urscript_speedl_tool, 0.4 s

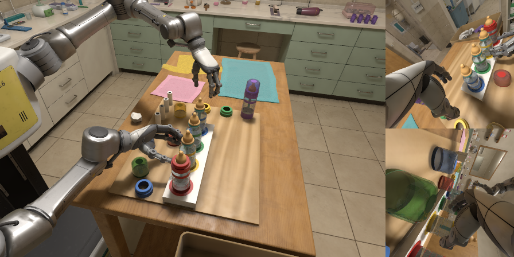R -51 551 546, 90 39 -19, 21 0 98, 78, tips 11 4 133, 24 99 135, 6 99 135, -11 99 131. L 53 466 792, 0 100 -1, -68 0 73, 75, tips 11 -6 134, 25 -96 136, 7 -97 135, -11 -44 71. Base. Camera 1499, 1 64 77, 100 -2 0

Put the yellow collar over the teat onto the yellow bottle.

speedl(in_tool([0.000, 0.000, 0.000, 0.00, 0.00, 0.00]), a=5) # right
rq_move(62) # right
set_thumb([0.000, 0.000, 0.000]) # right
set_index([0.000, 0.000, 0.000]) # right
set_middle([0.000, 0.000, 0.000]) # right
set_ring([0.000, 0.000, 0.000]) # right
speedl(in_tool([-0.129, 0.087, 0.180, -0.01, -0.02, -0.63]), a=5) # left
rq_move(71) # left
set_thumb([0.000, 0.000, 0.000]) # left
set_index([0.000, 0.000, 0.000]) # left
set_middle([0.000, 0.000, 0.000]) # left
set_ring([0.000, 0.000, 0.000]) # left
set_base([0.000, 0.000, 0.000])
